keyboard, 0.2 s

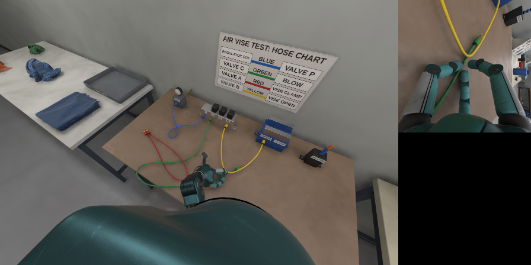R 116 693 257, 78 58 22, 52 -41 -75, 13, tips 0 -14 152, 14 8 153, -13 7 152. Base. Camera 711, 0 80 60, 100 0 0

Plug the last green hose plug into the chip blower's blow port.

> a1 f1 x7 thumb 0 4 0 index -4 -2 0 middle 3 -2 -1
